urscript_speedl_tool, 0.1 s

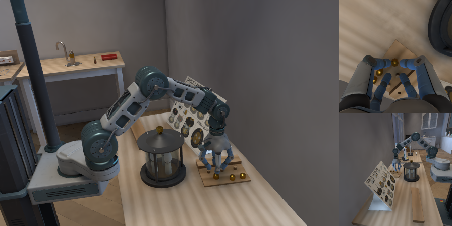R 158 716 977, 0 100 0, 0 0 100, 39, tips 0 -29 158, 28 0 158, 0 29 158, -29 0 158. Base. Camera 785, -2 43 90, 100 5 0

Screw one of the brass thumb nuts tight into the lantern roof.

speedl(in_tool([0.001, -0.005, 0.072, 0.00, 0.00, 0.00]), a=5)
rq_move(222)
set_thumb([0.000, 0.000, 0.000])
set_index([0.000, 0.000, 0.000])
set_middle([0.000, 0.000, 0.000])
set_ring([0.000, 0.000, 0.000])
set_base([0.000, 0.000, 0.00])
